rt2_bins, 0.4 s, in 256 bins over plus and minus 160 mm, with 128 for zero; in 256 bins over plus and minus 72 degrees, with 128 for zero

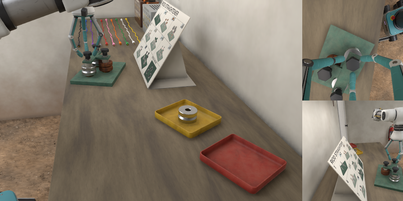R 524 23 112, 0 0 -100, -63 77 0, 43, tips 0 -28 199, 24 14 199, -24 14 199. Base. Camera 72 -1002 465, 53 71 -46, 80 -60 0

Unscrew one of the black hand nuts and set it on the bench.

0 128 128 128 128 128 107 210 128 131 128 124 126 128 131 126 128 128 128 128
